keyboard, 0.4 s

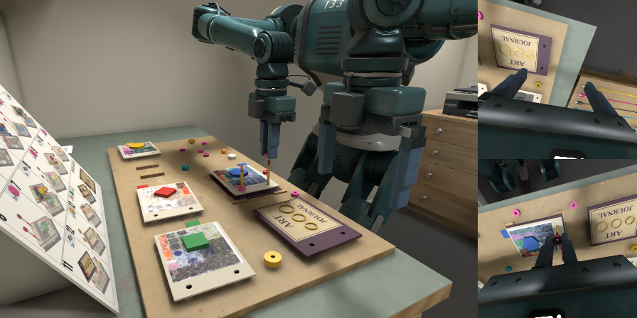R 64 190 606, -1 100 0, 45 0 -89, 17. L 155 151 357, 0 100 0, 45 0 -89, 110. Base. Camera 1097, 0 32 95, 100 1 0

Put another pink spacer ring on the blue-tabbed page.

R> f20 x6
